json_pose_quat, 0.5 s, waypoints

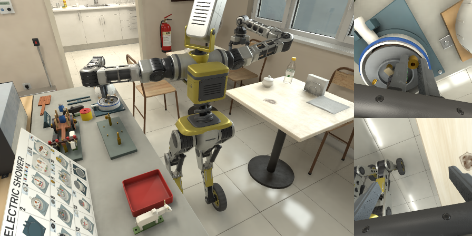R 287 -404 241, 0 0 -100, 0 -100 0, 110. L 353 475 70, 0 0 -100, 78 -62 0, 17. Base. Camera -966 478 697, 79 -28 -54, -34 -94 -1
{"right": {"position": [0.287, -0.404, 0.241], "rotation": [0.000, -1.000, 0.000, 0.000], "gripper": 0.110}, "left": {"position": [0.353, 0.475, 0.070], "rotation": [0.001, -0.900, -0.436, -0.001], "gripper": 0.017}, "base": [0.000, 0.000, 0.000]}

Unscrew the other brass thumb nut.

{"left": {"rotation": [0.001, -0.878, -0.479, -0.001], "gripper": 0.032}}
